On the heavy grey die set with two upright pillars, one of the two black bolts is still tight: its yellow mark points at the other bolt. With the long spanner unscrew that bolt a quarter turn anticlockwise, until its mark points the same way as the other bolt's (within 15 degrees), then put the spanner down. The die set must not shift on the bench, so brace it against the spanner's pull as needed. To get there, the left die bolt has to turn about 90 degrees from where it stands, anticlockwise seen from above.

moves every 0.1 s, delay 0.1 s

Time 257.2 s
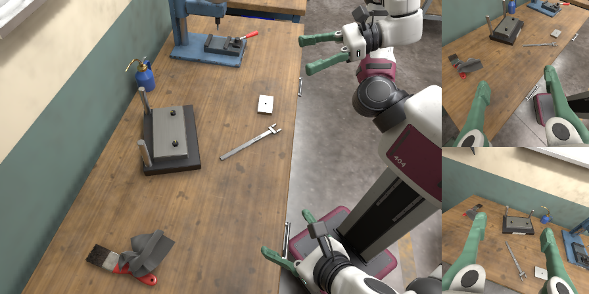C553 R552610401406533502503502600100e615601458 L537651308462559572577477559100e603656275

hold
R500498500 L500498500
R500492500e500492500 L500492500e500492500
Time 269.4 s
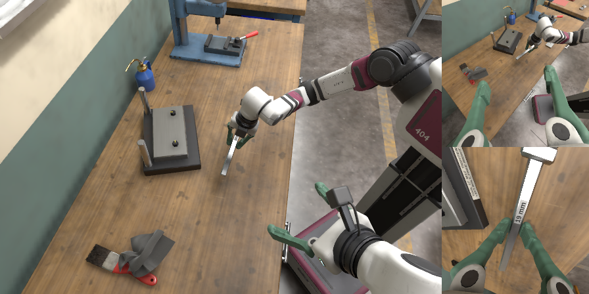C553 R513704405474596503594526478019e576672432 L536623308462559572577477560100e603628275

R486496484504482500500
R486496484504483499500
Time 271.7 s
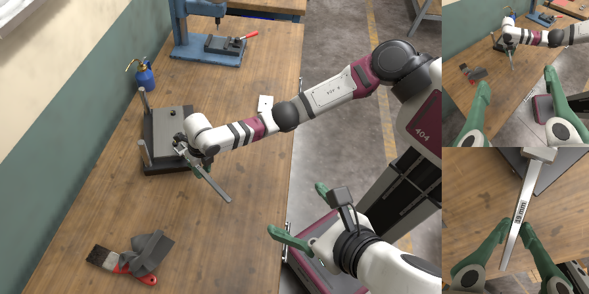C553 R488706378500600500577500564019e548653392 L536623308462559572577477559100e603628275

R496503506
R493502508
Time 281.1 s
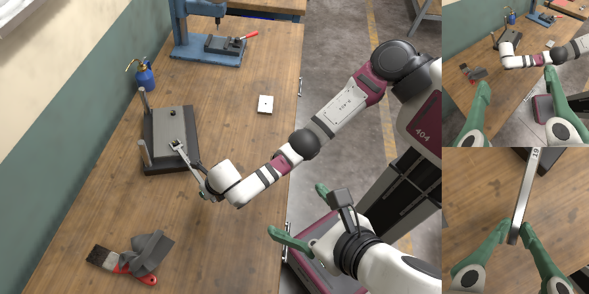C553 R497708363478594527580501560019e563665375 L536623307462559572577477559100e603628275

R528501524501485499500
R532501534501481499500
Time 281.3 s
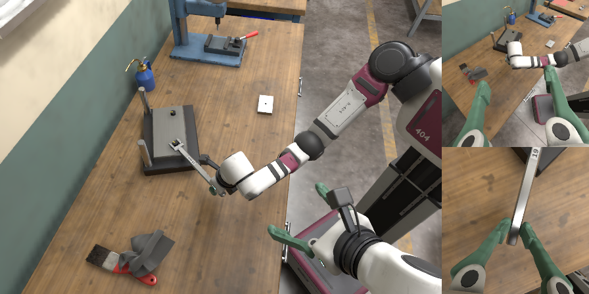C553 R502708367474594524572502570019e569672380 L536623307462559572577477559100e603628275

R539502548501475499500
R540502563502470498500
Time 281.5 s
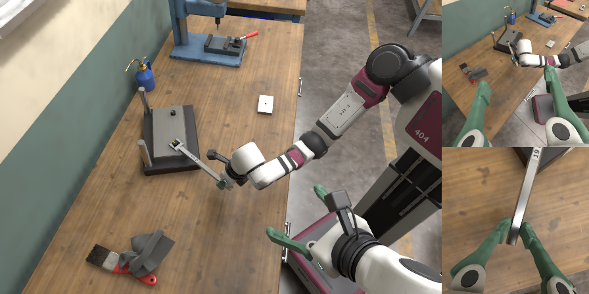C553 R508708375469594517557503582019e577680390 L535624306462558572577476559100e603628275

R536502575503468498500
R527502580504468499500
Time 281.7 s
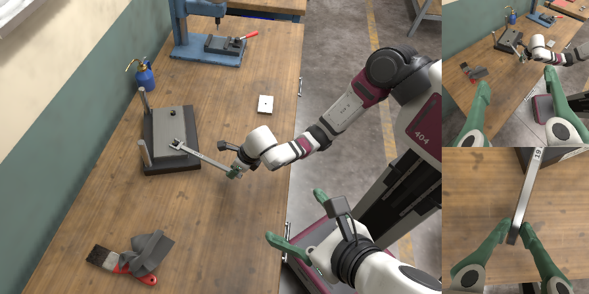C553 R516708387466594509535503594019e584683407 L536624305462558572577476559100e603628275

R516502580504469500500
R508501552503481499500
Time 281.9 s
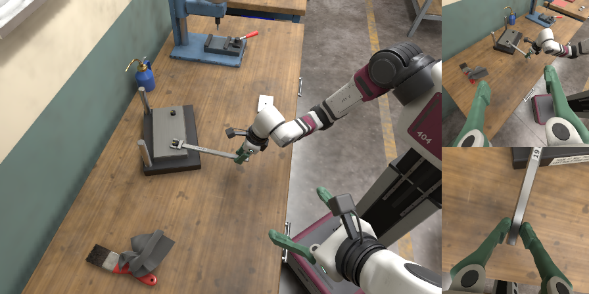C553 R520708402464593501510502599019e588678432 L537623306462558572577477559100e603628275

R501501503502502499500
R499502479502512499500
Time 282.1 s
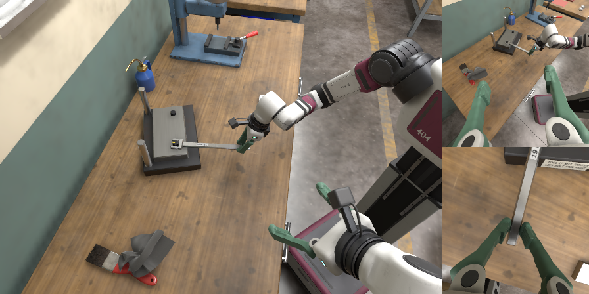C553 R520708405465593503509501600019e589678432 L536623309463559572577477559100e603628275

R499501479500508499500
R501500487 L502501494
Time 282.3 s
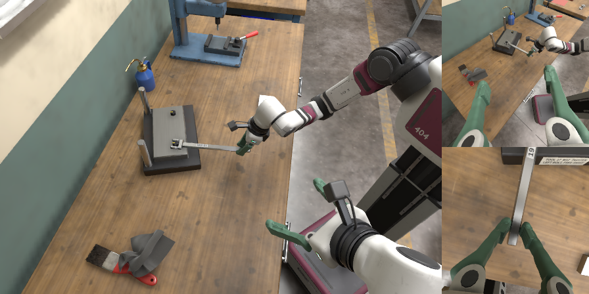C553 R520708402465594506516500599019e588681424 L536623309463559572577477559100e602628275

R501500491 L502500495
L502499498
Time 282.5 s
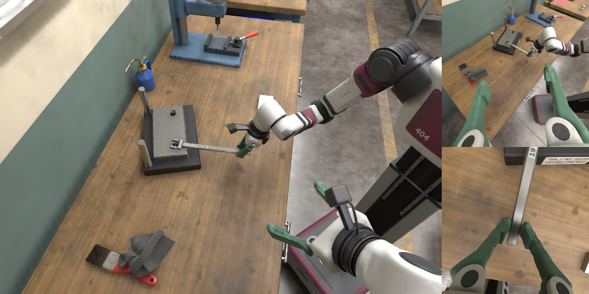C553 R519708400465594506517500599019e588682423 L536623308462559572577477560100e603628275

R501500497
R501500499 L501500500
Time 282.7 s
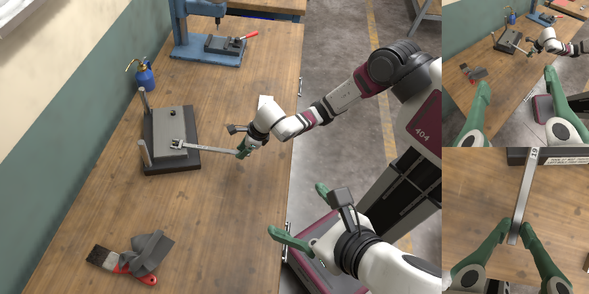C553 R519708399465594506517500599019e588682422 L537623307462559571577477560100e603628275

R501500501 L500500501
R501500502
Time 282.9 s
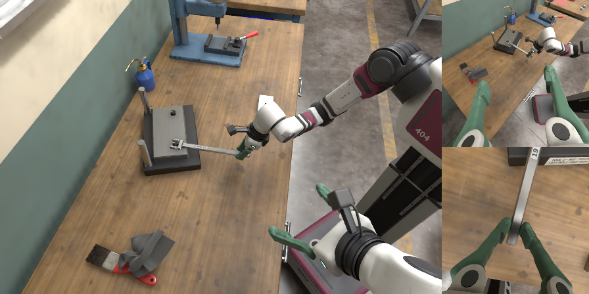C553 R519708399465594506517500599019e587682422 L537623307462559572577477560100e603628275

R502500503
hold
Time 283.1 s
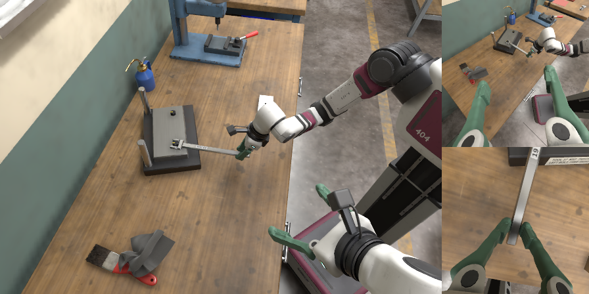C553 R519708398465594506517501599019e588682422 L537623307462559572577477560100e603628275

hold
R502501504500499499510
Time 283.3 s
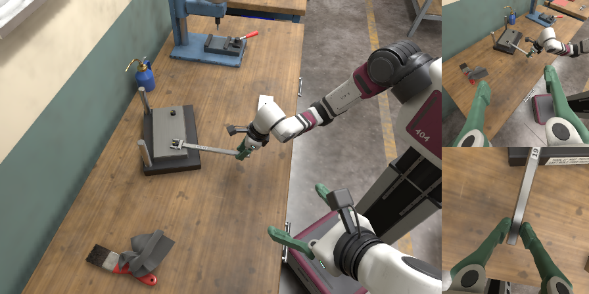C553 R519708399465594505517501599019e588682422 L536623307462559572577477560100e603628275

R502501504500499499508
hold
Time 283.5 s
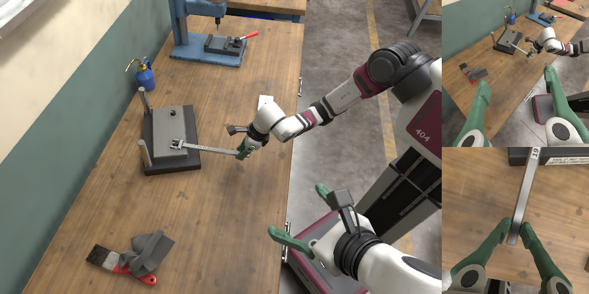C553 R519708399466594505517501599019e587682423 L537623307462559572577477559100e603628275

hold
hold
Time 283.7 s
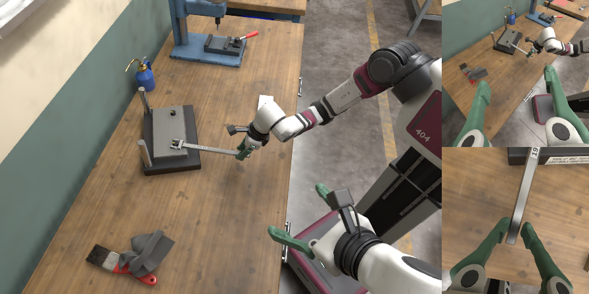C553 R520708399466594505517501599029e588681423 L537623307462559572577477559100e603628275

R500500501
R496500501501500498500
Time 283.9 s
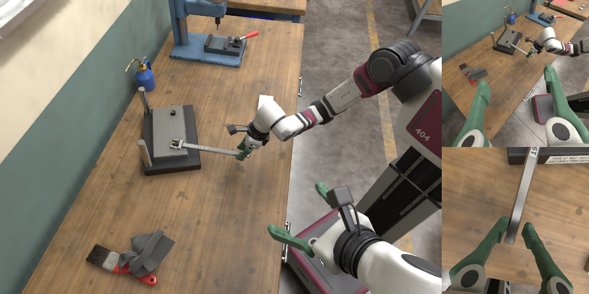C553 R520708399466594505516501599027e588681423 L537623307462559572577477559100e603628275

R488500503500500496500
R477500506499500492500
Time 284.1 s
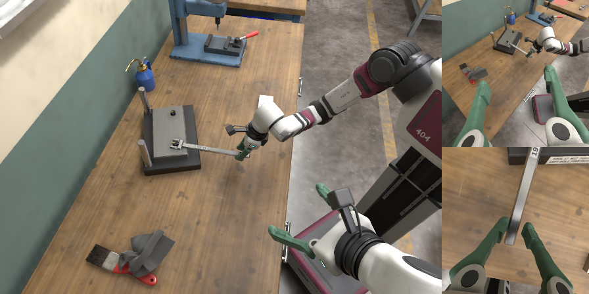C553 R518708399469595505516500599027e584680424 L537623307462558572577477559100e603628275

R467500508498500488500 L498500502
R460500510498500487500
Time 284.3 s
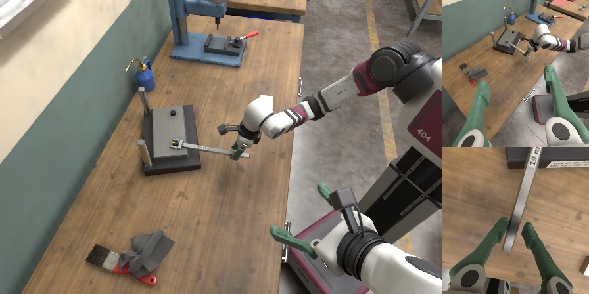C553 R511708400478598503516500599027e575675425 L537623307462558572577477560100e603628275

R458500510498500486500
R461499509499501488500
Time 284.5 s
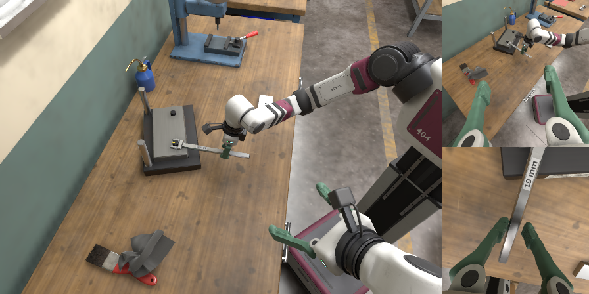C553 R502709402489599501516501599027e564668423 L537623307462559572577477560100e603628275

R468498507499501490500
R479498505499500494500
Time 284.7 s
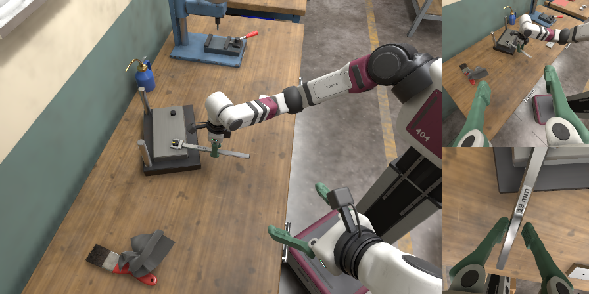C553 R495709403498600500516500599027e556662417 L536623307462559572577477560100e603628275

R491498504500500498500
hold
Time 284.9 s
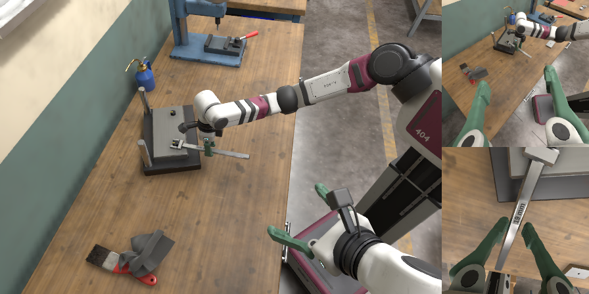C553 R493708403501600499516501599027e553659415 L536623307462559572577477560100e603628275

hold
R501499503500500501473
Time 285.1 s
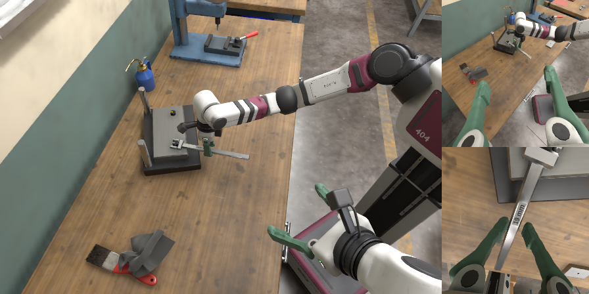C553 R493708403500600499516501599027e553659415 L536623307462559572577477559100e603628275

hold
hold
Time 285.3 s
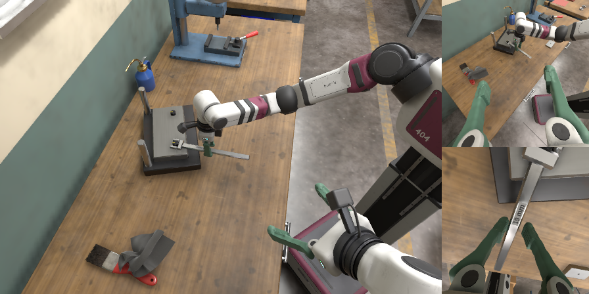C553 R493708403500600499516501599027e554660415 L536623307462559572577477559100e603628275

R501499503
hold
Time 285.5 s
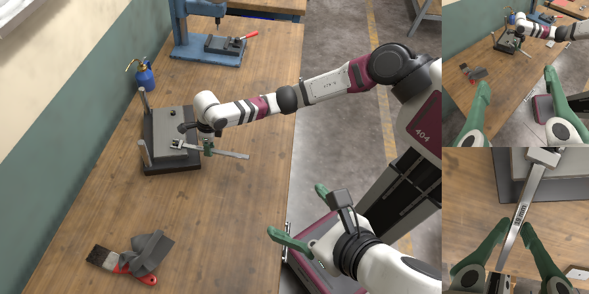C553 R493708402500600499516501599020e554660415 L536623307462559572577477559100e603628275

R501499506
R501499506501500500500
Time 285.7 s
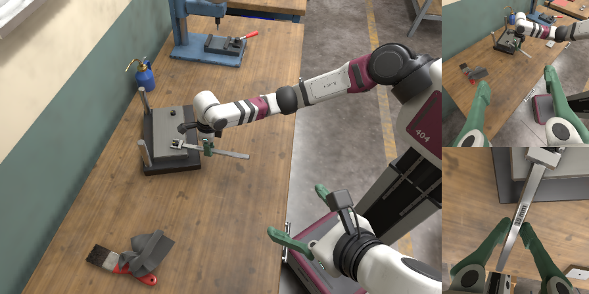C553 R493709403500600499516501599019e554660415 L536623307462559572577477559100e603628275

hold
R500498503501502500500
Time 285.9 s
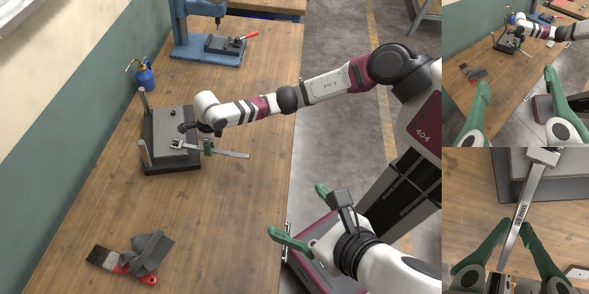C553 R493709403500600499517501599019e554660415 L536623307462559572577477559100e603628275

R499497498501507500500
R498497493500510500500
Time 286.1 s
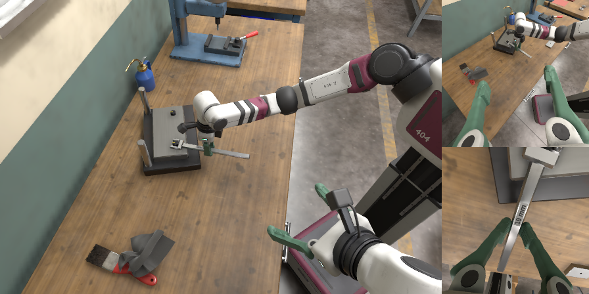C553 R493708402500600500521500598019e553660414 L536623308462559572577477559100e603628275

R497498489500512501500
R496498486500514501500
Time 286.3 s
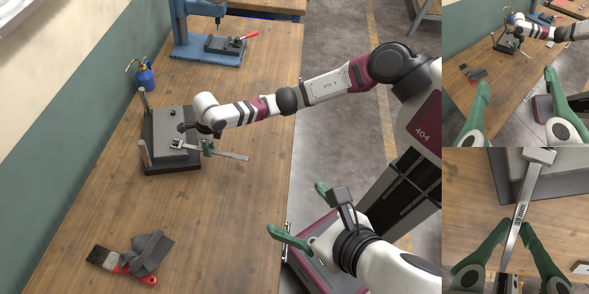C553 R492708400500600500529500596019e553659411 L536623308462559572577477559100e603628275

R497498484500515500500 L501500500
R501498483500513500500 L501500500
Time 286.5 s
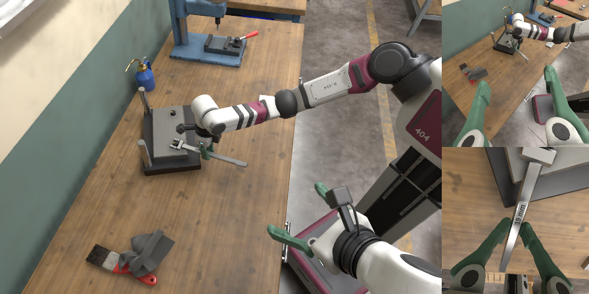C553 R491708397500600500540500591019e552659408 L536623308462559572577477559100e603628275

R506498483500509501500
R509496486500506501500 L502499500
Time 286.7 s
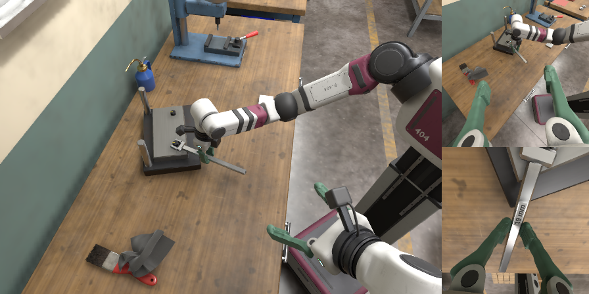C553 R492708393500600500548500588019e553660406 L536623308462559572577477559100e603628275

R512494490
R510494494
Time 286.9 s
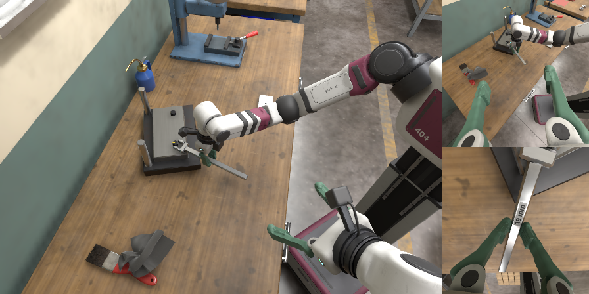C553 R495707391499600500550500587019e554662406 L536623308462559572577477559100e603628275

hold
R501499500
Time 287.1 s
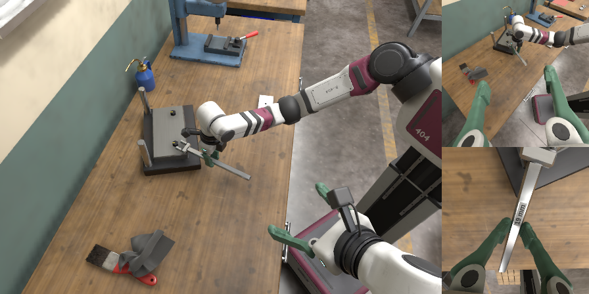C553 R496706390499600500549500587019e554663407 L537623307462559572577477560100e603628275

hold
R501498501
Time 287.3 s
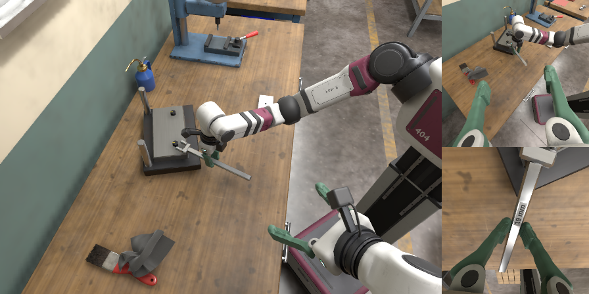C553 R496706390500600500549500587019e554663407 L536623307462559572577477560100e603628275

R501498501
hold
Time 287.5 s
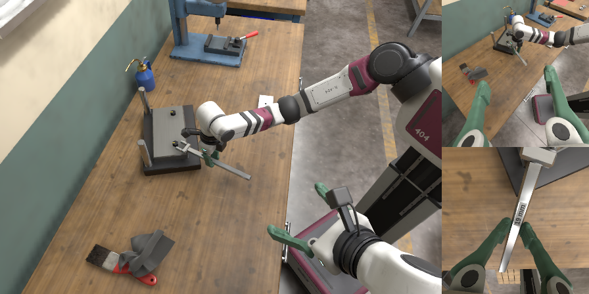C553 R496706390500600500549500587019e554663407 L536623308462559572577477559100e603628275

hold
hold
R501498499
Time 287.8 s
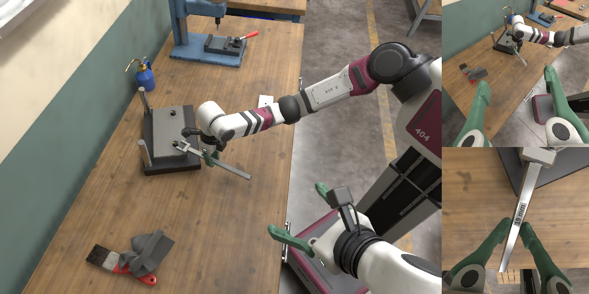C553 R496706390500600500549500587019e554663407 L536623308462559572577477559100e603628275

hold
hold
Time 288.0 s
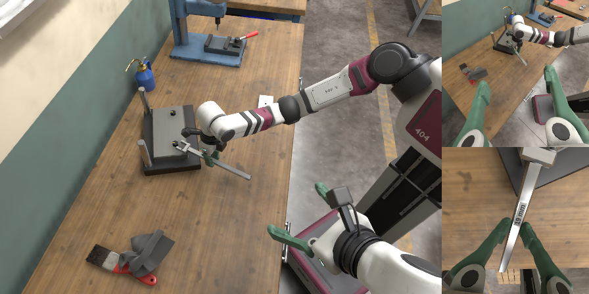C553 R496706390499600500549500587019e555663407 L536623308462559572577477559100e603628275

hold
R503495502500498501500
R505492505501497502500
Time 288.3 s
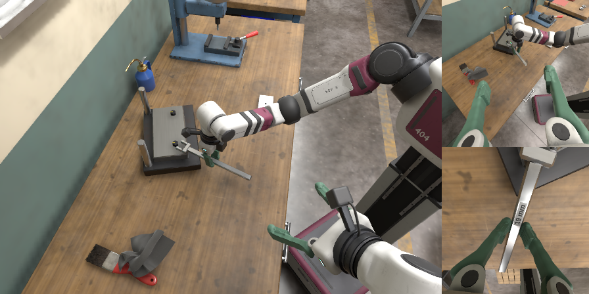C553 R496706390499600500549500587019e555663408 L536623308462559572577477559100e603628275

R508490508501499504500
R511491510500503505500
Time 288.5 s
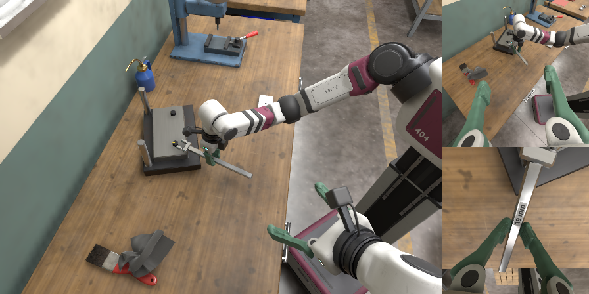C553 R497704391497600501547501588019e557664411 L536623308462559572577477559100e603628275

R511494510499510505500
R509498509499515506500
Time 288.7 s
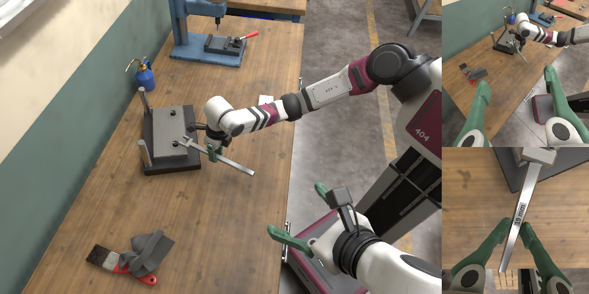C553 R500702394493600501551503586019e560666416 L536623308462559572577477559100e603628275

R508499508498516506500
R508499508498516506500
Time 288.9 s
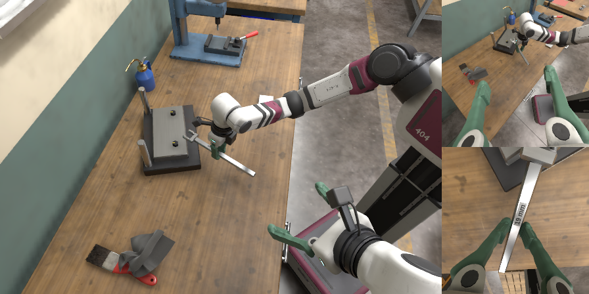C553 R502702396488599501561507579019e563668419 L537623308462559572577477559100e603628275

R509500508498517506500
R509500508497517505500
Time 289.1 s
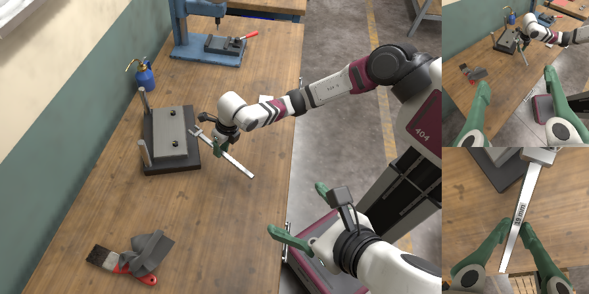C553 R503702397483599501570511570019e566669423 L536623308462559572577477559100e603628275

R509499509497516505500
R509499509497516505500
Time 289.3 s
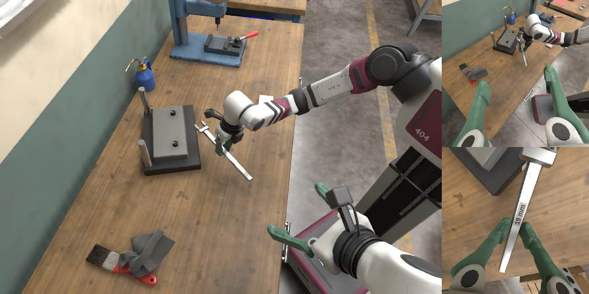C553 R505702399480598501578516560019e569670426 L536623308462559572577477559100e603628275

R509500509497517504500
R509501509496517504500
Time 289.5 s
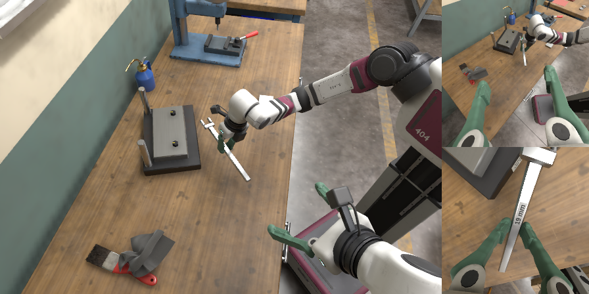C553 R507703401476597502585520549019e572671429 L536623308462559572577477559100e603628275

R509501509496517503500
R510500509496517503500
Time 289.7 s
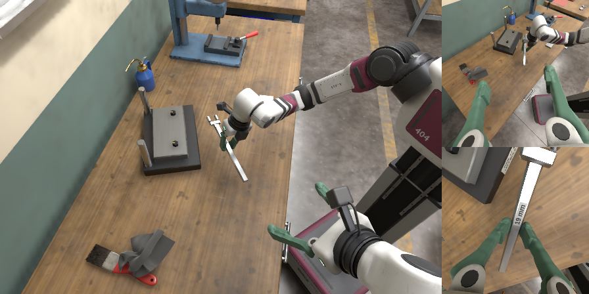C553 R509703403473596502590524537019e574671432 L536623308462559572577477559100e603628275

R510500509497517502500
R510501509496517501500
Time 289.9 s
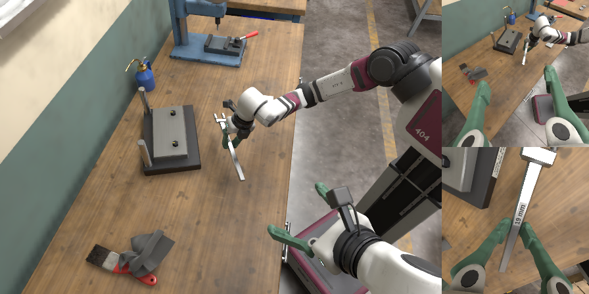C553 R511703405472596503593527523019e577671434 L536623308462559572577477559100e603628275

R510502509496517500500
R510502509496517500500
